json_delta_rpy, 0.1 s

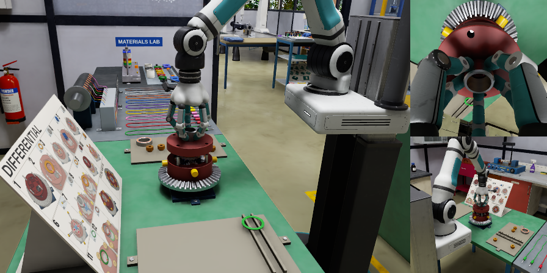R 532 199 169, -1 1 -100, -98 20 1, 34, tips 0 -25 145, 25 -7 146, 15 20 146, -14 20 146, -23 -8 146. Base. Camera 565 1079 513, -8 -92 -37, -100 8 2

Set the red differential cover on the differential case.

{"arm": {"position": {"x": -0.1, "y": -0.2, "z": -2.1}, "grip": 0.12}}
